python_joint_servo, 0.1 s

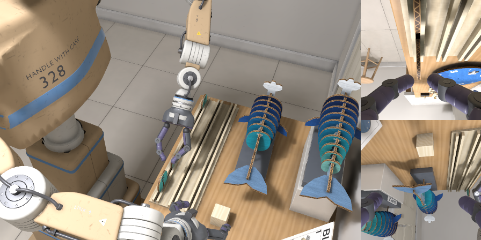R joints 80 25 -74 41 -71 29 -64, 543 -160 208, 11 74 -67, -99 15 0, 89, tips 0 -53 146, 0 53 146. L joints 85 29 -124 104 -11 0 -19, 358 35 98, 6 -70 -71, 100 8 0, 15, tips 0 16 146, 0 -16 147. Torso joints 564. Base. Camera 678 -601 1007, -28 63 -73, 91 41 0
right.servo_j([1.404, 0.439, -1.290, 0.720, -1.236, 0.510, -1.110])
right.gripper.move(0.089)
right.move_thumb(0.000, -0.053, 0.146)
right.move_index(0.000, 0.053, 0.146)
left.servo_j([1.478, 0.514, -2.172, 1.812, -0.193, -0.005, -0.331])
left.gripper.move(0.015)
left.move_thumb(0.000, 0.016, 0.146)
left.move_index(0.000, -0.016, 0.147)
torso.move(0.564)
base.move(0.000, 0.000, 0.000)

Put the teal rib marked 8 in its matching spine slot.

right.move_thumb(0.000, -0.054, 0.146)
left.servo_j([1.479, 0.502, -2.174, 1.794, -0.198, 0.028, -0.350])
left.gripper.move(0.014)
left.move_thumb(0.000, 0.015, 0.146)
